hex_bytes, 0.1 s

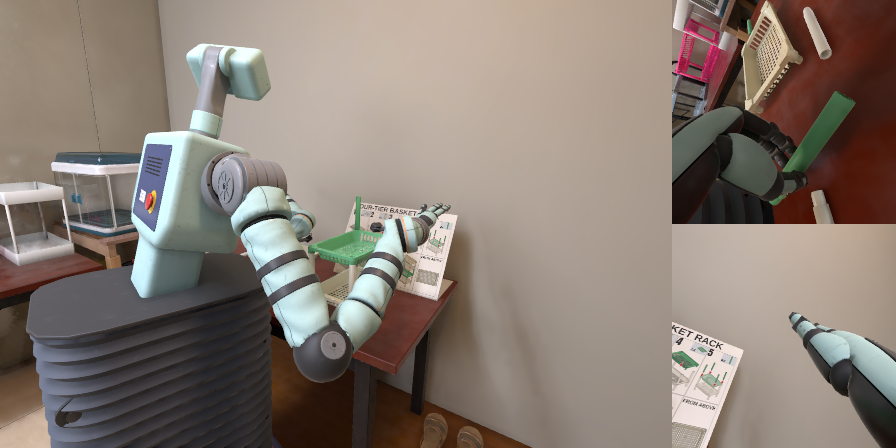R 237 222 821, 26 63 73, 64 -68 35, 25, tips 47 87 62, 22 120 82, 4 129 86. L -206 437 1057, -4 96 -27, 97 -3 -26, 12, tips 13 -25 105, 21 -50 106, 5 -50 105. Base. Camera 1109, 0 24 97, 100 -2 0

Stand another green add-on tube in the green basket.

86A7D17F27A689B777B0D8008008008008008008008008007D483A7CF796787893FFB800800800800800800800800800800800800
